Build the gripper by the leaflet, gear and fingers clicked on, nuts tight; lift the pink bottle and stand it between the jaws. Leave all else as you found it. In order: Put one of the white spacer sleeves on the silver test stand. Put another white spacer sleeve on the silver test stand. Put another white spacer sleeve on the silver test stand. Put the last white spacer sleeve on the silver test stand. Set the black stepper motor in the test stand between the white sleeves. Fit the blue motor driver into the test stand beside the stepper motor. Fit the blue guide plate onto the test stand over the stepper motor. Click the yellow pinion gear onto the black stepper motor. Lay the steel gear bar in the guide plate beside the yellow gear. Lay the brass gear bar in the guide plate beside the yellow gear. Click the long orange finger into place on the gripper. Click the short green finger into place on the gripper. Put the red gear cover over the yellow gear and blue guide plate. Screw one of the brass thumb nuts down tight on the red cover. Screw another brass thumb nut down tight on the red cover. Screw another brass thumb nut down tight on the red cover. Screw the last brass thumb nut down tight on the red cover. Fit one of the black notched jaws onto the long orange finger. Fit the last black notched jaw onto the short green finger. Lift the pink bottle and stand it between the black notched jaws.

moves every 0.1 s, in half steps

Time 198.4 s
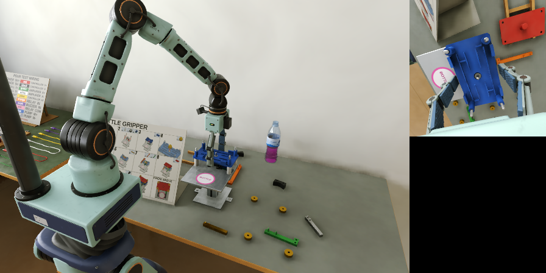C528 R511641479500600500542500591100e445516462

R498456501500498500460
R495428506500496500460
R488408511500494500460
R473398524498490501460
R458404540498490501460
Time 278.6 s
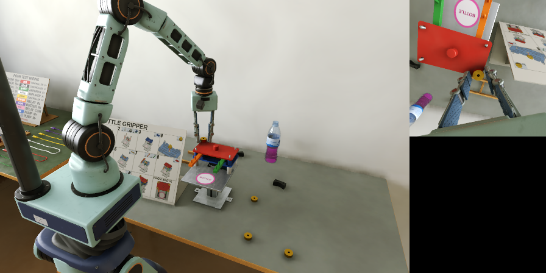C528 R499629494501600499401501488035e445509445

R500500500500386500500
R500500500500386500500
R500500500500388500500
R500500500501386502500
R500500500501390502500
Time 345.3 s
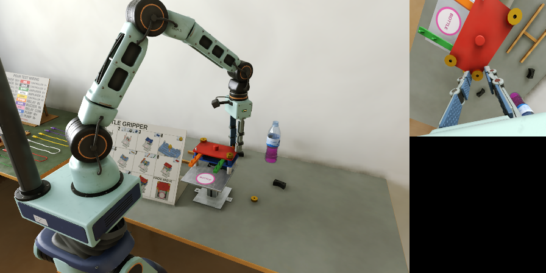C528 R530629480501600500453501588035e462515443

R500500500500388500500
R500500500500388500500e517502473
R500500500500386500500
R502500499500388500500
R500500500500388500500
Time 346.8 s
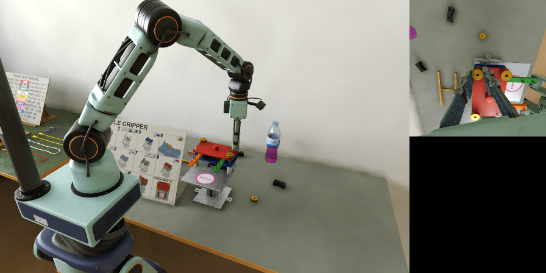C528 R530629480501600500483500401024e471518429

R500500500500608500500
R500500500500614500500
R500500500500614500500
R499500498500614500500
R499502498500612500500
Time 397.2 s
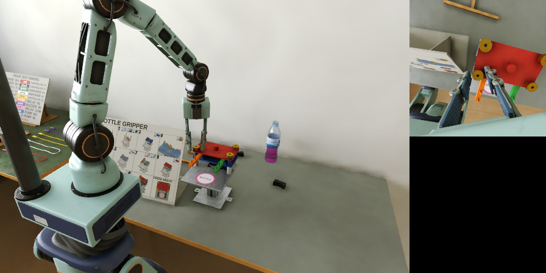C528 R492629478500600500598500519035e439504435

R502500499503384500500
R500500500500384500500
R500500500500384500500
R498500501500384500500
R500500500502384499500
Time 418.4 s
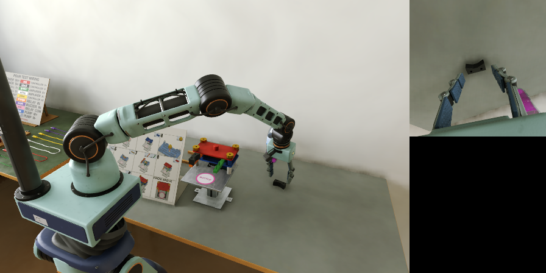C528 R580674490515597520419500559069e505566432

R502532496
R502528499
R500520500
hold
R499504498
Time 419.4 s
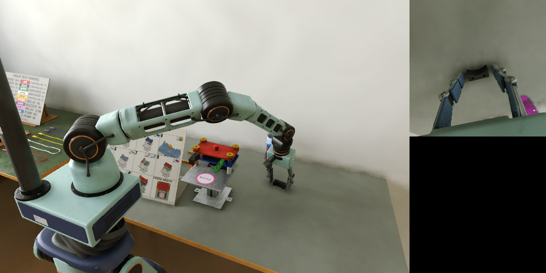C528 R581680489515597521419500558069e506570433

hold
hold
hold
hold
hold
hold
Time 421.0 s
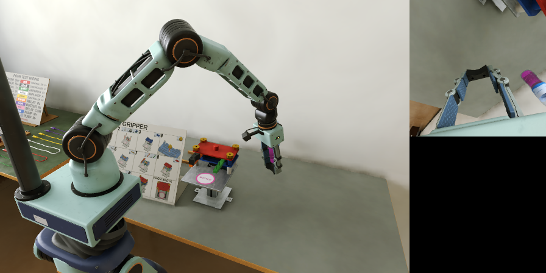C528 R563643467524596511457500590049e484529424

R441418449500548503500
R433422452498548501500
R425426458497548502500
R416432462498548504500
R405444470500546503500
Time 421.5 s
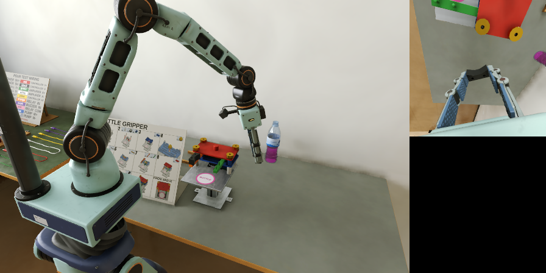C528 R543623456526596500500500600049e459510425

R396454479500544503500
R392466487497542502500
R390480491497538502500
R397498493500532503500
R410516496500526503500
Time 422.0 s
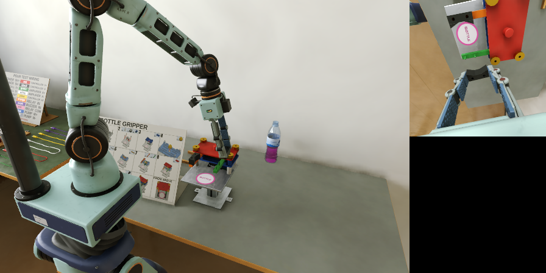C528 R514618452525596491534499594049e434502424

R446530497500518503500
R478536501
R496526501500502503500
hold
hold
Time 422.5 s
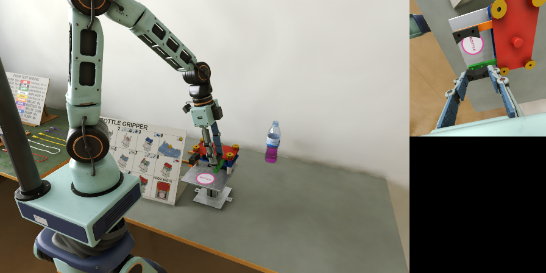C528 R510624452524597490540500592049e433502424

hold
hold
R500504500
R502510499
R502512499
R502512499
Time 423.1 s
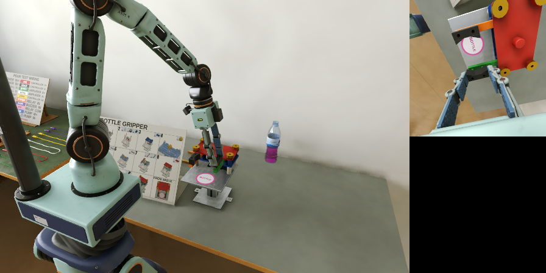C528 R510625452523597490540500592049e434502425

R500510500
R500510500
R500512500500502500500
R500512500
R500512500
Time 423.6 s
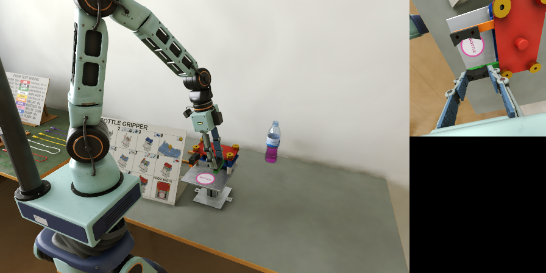C528 R510628452523597489540500591049e436503426

R500510500
R500506500
hold
hold
R500502500500500500511
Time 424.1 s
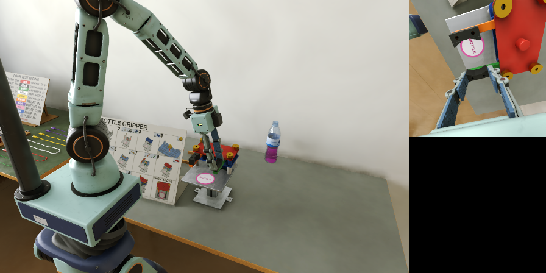C528 R510629452524597490540500591050e437503426

hold
hold
R501498502
hold
hold
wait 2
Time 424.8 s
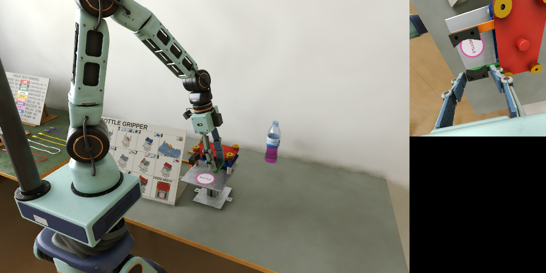C528 R510629452524597490540500591060e437503426

R500484500
R501468504500498503486
R507456527503490508500
R513456555506480515500
R520468582508470524500
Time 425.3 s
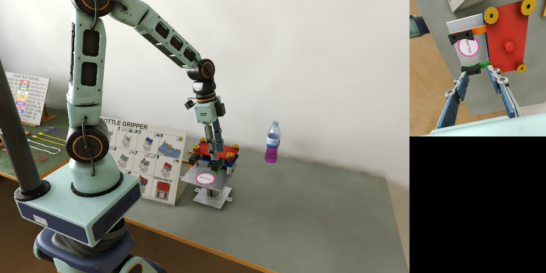C528 R511621458519598493533500594046e436502425

R523482600507462530500e586522520
R526492607506458533500
R527496609506456535500
R525502610502456538500
R525506610500458534500
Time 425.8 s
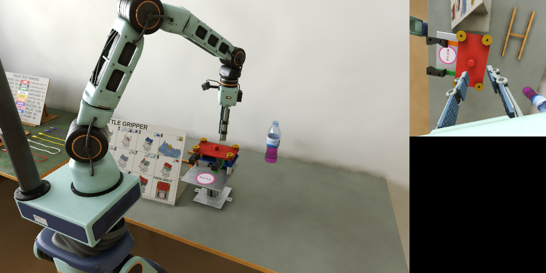C528 R517618483492600499500501600046e464514435

R525510600498462528500
R519512585498470521500
R513516559498482514500
R509520536499490508500
R504514516500494503500
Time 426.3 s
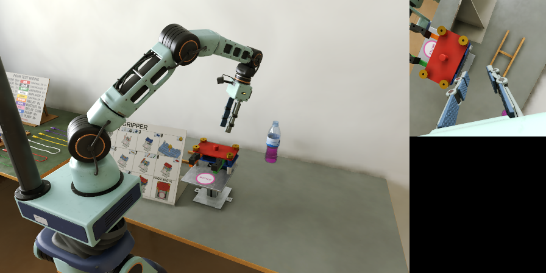C528 R522621506471595491472500596046e482535451

hold
hold
hold
hold
hold
B500499500
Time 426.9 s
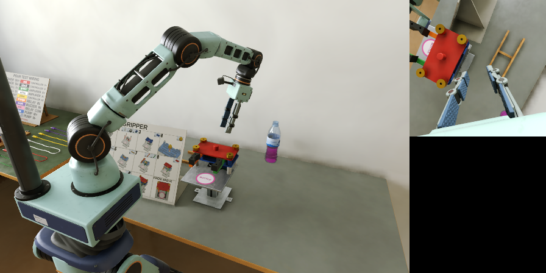C528 R522622506471595491471500596046e482536452

B500495500
B500489500
B500483500
B500478500
B500474500
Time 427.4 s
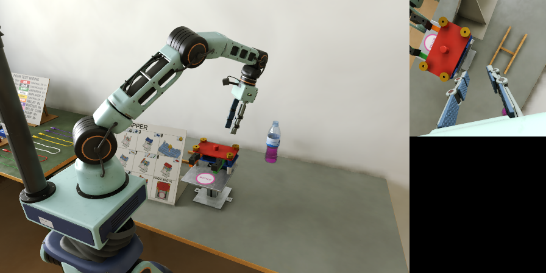C528 R529622504471595491471500596046e488535449

B500471500
B500468500
B500466500
B500464500
B500463500
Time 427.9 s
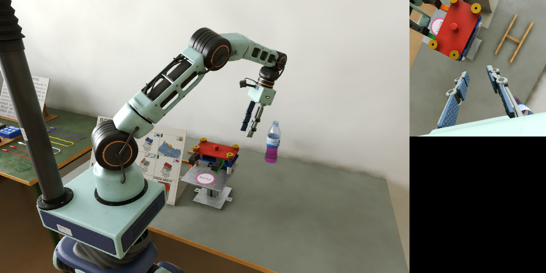C528 R545622496471595491471500596046e505535442

B500464500
B500467500
B500469500
B500472500
B500475500
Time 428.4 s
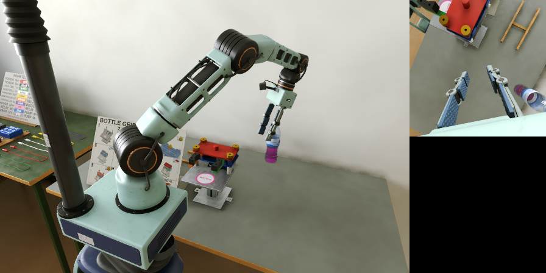C528 R560622490471595491471500596046e521535434

B500480500
B499485500
B499491500
hold
hold
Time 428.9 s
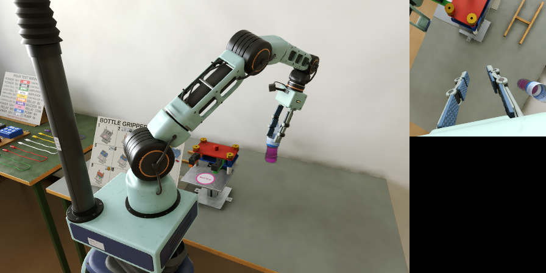C528 R568622486471595491471500596046e527536431

hold
R501486502
R503474508500498497500
R510480537503488490500
R517496572507478483500
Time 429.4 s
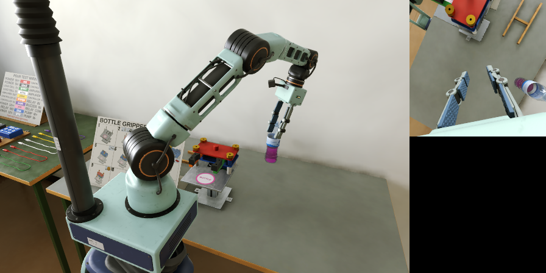C528 R568618489475596491467500595046e526536433

R525506596513468473500
R528508603517460466500
R528504608523456464500
R528506611528454463500
R528506611530454466500
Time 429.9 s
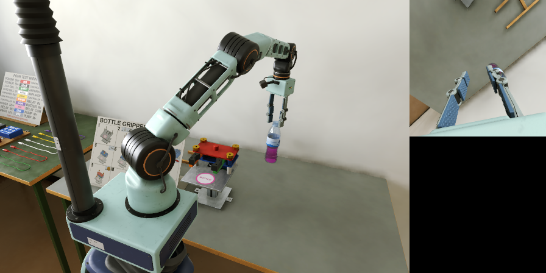C528 R576620517505600504435500576046e521538444

R528504611531456471500
R528504603528464477500
R523504587524472482500e514524512
R513516555515484489500e514522505
R507524520
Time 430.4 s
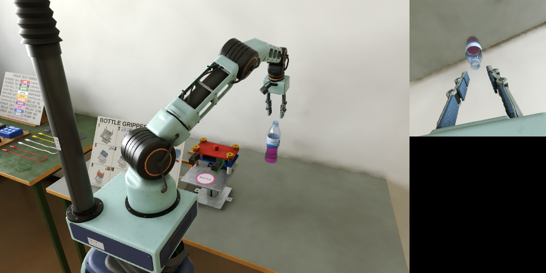C528 R581622541518595527416500554046e523544448

R502520503
hold
R500500500502500499500
hold
R500500500
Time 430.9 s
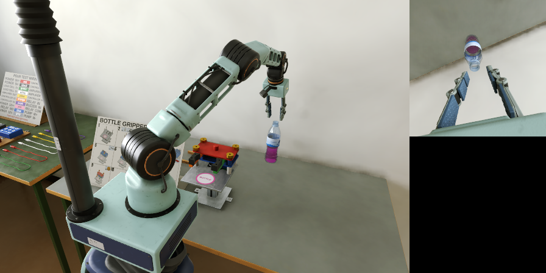C528 R582624541519594529416500554046e523544447

hold
hold
R503510498
R505520496
R506532495
R505536496
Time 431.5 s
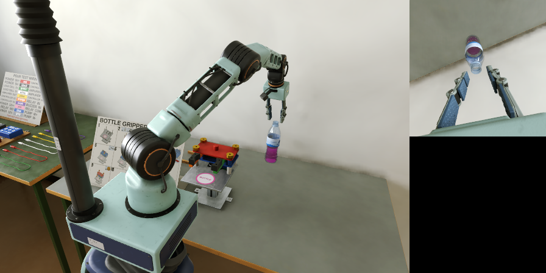C528 R582628541519594529416500554046e524545447

R502530496
R500520500
hold
hold
hold
R500500500500500500474
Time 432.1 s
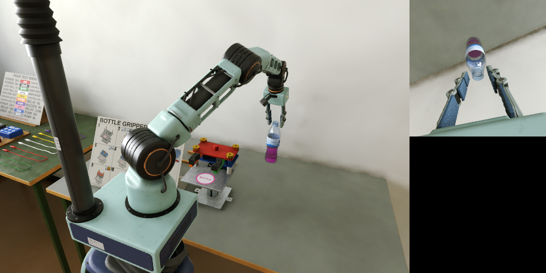C528 R583633541519594528416500554046e525546448

hold
hold
hold
hold
hold
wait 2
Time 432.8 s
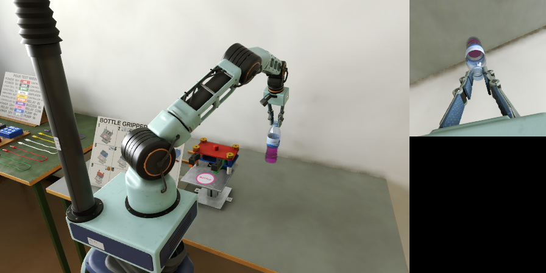C528 R583633541519594529416500554025e525546448

hold
hold
R500500500500500500493
R500500500500500500504
hold
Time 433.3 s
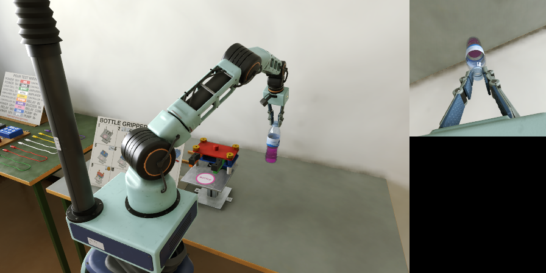C528 R583633541519594528416500554025e525546448

hold
hold
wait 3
R502498499
hold
hold
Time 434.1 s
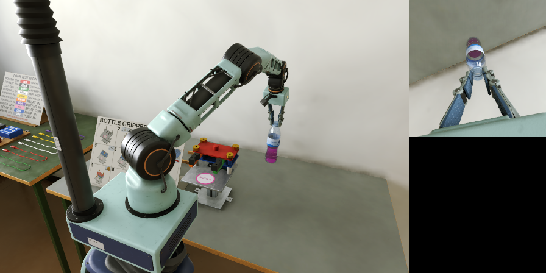C528 R583633541518594528416500554025e525546448

hold
R500490500
R499480498
R491470494498496501500
R483466487497492502500
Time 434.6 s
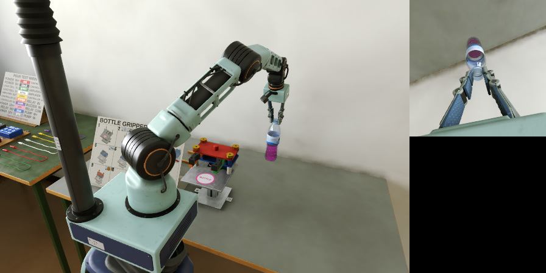C528 R582629540517594528415500552025e524545447

R472462478494488505500
R462460471489482505500
R454456467486476508500
R453454465483472507500
R454456464481472508500
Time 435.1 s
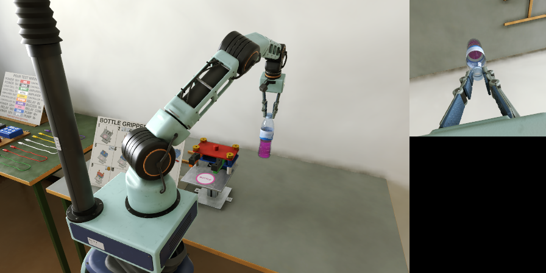C528 R571618532508598519406500534025e522538443

R454456464480470507500
R457458467479470505500
R458458469479470505500
R458460469478470504500
R459462468478470501500
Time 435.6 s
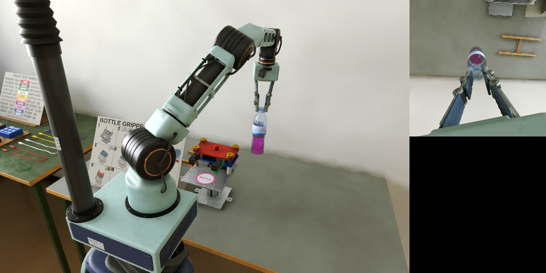C528 R560607523501600502400500507025e518535443

R458460469478468501500
R459460468478470501500
R459460468479470498500
R458458466479470498500
R455454466478470496500
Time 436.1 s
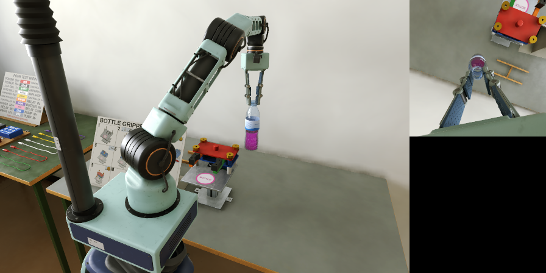C528 R548596514504599484402500479025e512530444

R455454466479470495500
R455458466482474496500
R459460468485478496500e478476486
R467464472488482497500
R474472477490486497500
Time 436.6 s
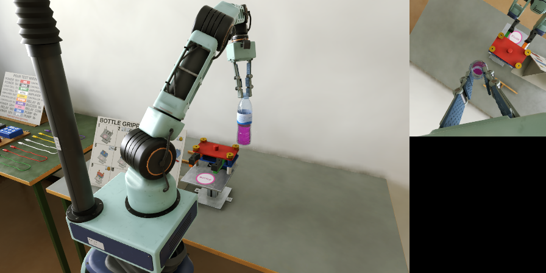C528 R539586506512595473409500459025e504522441

R478480484493490497500
R485484489496494498500
R491490494497498500500
hold
hold
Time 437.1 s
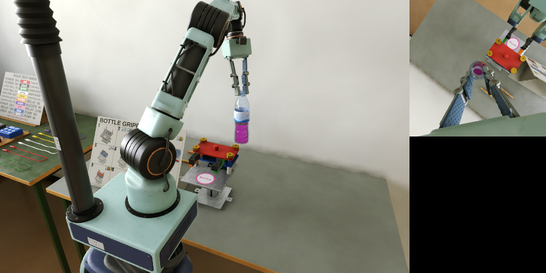C528 R535583504515594470411500455025e502520439

hold
B499499500
B491499500
B478500500
B462501500
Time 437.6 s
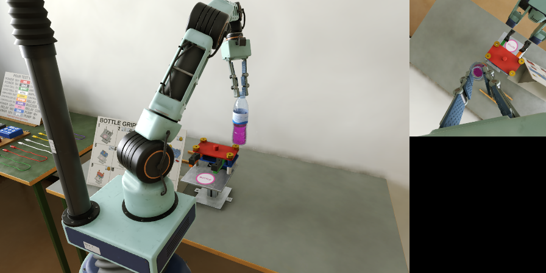C528 R533583498515594470411499455025e500520436

B450500500
B444500500
B443500500
B447500500
B458500500
